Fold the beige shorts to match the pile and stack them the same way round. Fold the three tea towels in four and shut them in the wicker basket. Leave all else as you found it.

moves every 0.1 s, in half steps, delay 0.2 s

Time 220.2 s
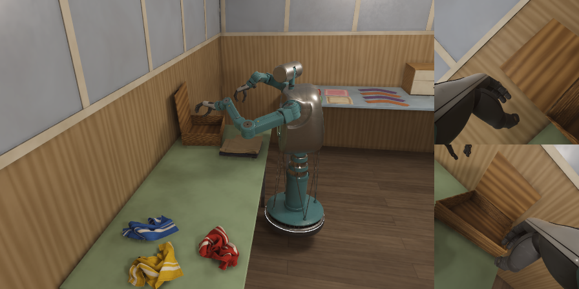C526 R538693855490600502403490522029t515525625i521569625m504569625e602666910 L464690778442579518576561476035t515478624i521429626m504427625e537690701

R519514513 L536512423492496470500t501486497i500511498m500505499
R519512513500500496500 L535516421492496470500t500499500i500501500m500501500
R519512513498500496500 L535518421492496470500t500501500i500498500m500501500
R519512513498500496500 L533518422492498470500e529476450
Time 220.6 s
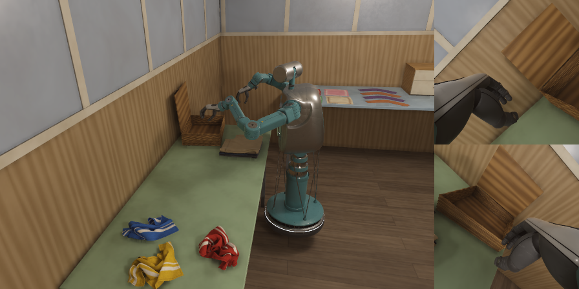C526 R542696858494600502403493522029t515525625i521569625m504569625e607667912 L473693761459590512587543476024t515471623i521436625m504431625e542686688

R519512513500500496500 L533518422492498470500
R519512511499500494500 L533520422492496470500
R519512511 L533522422491496471500
R519512513498500496500 L533520424491496471500
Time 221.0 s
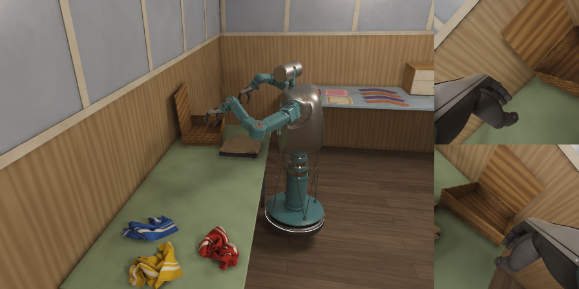C526 R546699861497600501403497522029t515525625i521569625m504569625e612668914 L482697744479597506594522476030t515475624i521431625m504431625e549681677

R516510510 L528516438493498477500
R511508508501500497500 L519510456496498482500
R504504505501500497500 L508506476
L503502492
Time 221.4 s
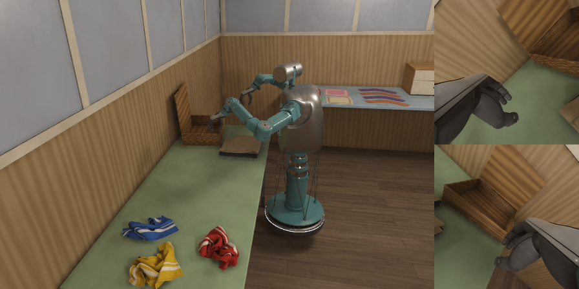C526 R550701863499600500403499522029t515525625i521569625m504569625e617669915 L489701730497600501597503477030t515475624i521431625m504431625e555679669

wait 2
R500500500
hold
B500501500
B499506500
B499512500
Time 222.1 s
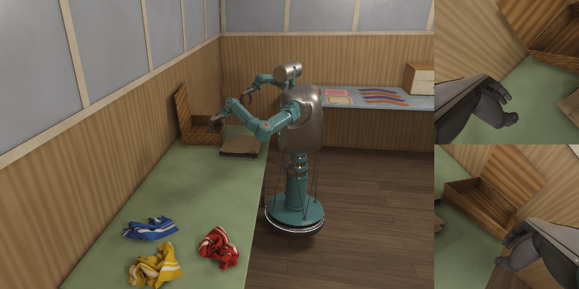C526 R550702863500600500403500522029t515525625i521569625m504569625e618669915 L490701728499600500597501477030t515475624i521431625m504431625e557679668

B498518500
B497524500
B497531500
B497536500
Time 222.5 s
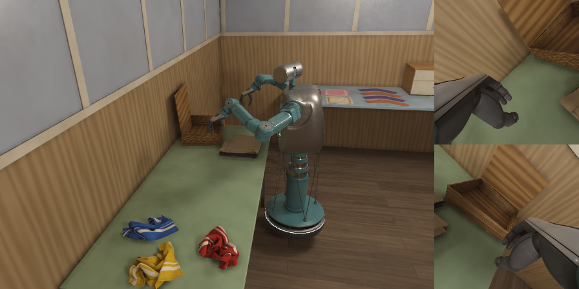C526 R550702859500600500403500522029t515525625i521569625m504569625e617669910 L489701723499600500597501477030t515475624i521431625m504431625e556679663

B496541500
B495546500
B494550499
B494554499
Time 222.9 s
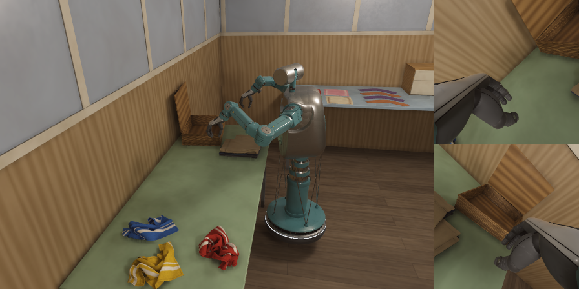C526 R548702843500600500403500522029t515525625i521569625m504569625e615669895 L487701707499600500597501477030t515475624i521431625m504431625e554679648

B494558500
B494562500
B493565500
B493566500
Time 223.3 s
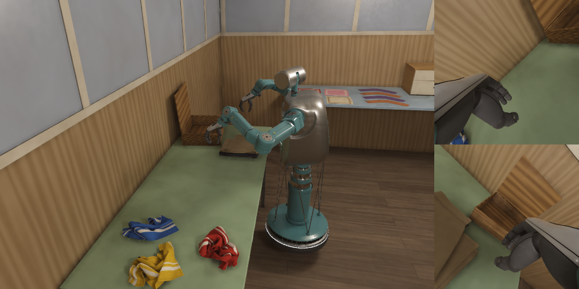C526 R545702819500600500403500522029t515525625i521569625m504569625e613669871 L484701683499600500597501477030t515475624i521431625m504431625e551679624

B493568500
B493569500
B492570499
B492570499
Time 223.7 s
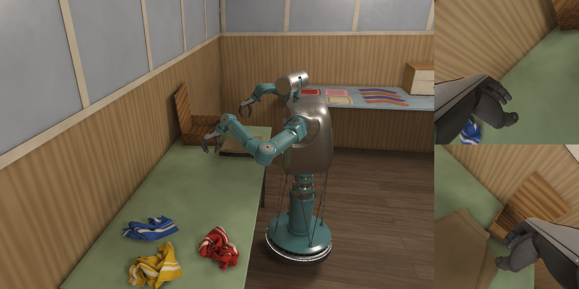C526 R542702789500600500403500522029t515525625i521569625m504569625e609669841 L481701654499600500597501477030t515475624i521431625m504431625e547679594

B493570500
B493569500
B493567500
B493565500
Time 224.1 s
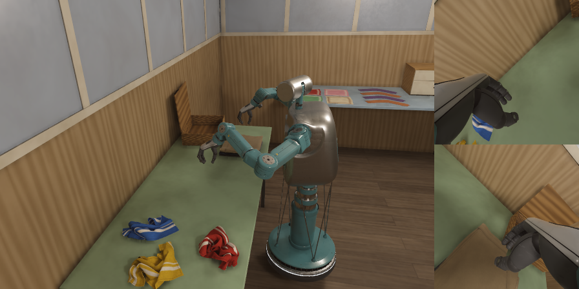C526 R538701757500600500403500523029t515525625i521569625m504569625e605669809 L477701622499600500597501477030t515475624i521431625m504431625e544679562

B493563500
B494560500
B494556500
B494552499
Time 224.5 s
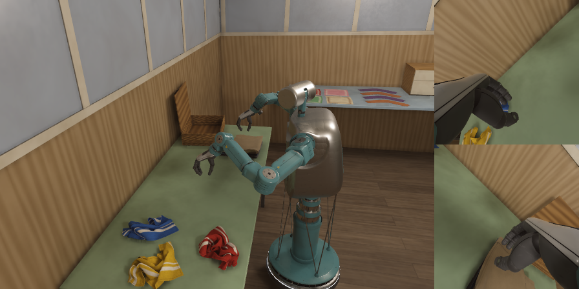C526 R535701728500600500403500523029t515525625i521569625m504569625e602669780 L473701592499600500597501477030t515475624i521431625m504431625e540679533

B495547499
B496542500
B496538500
B496533500
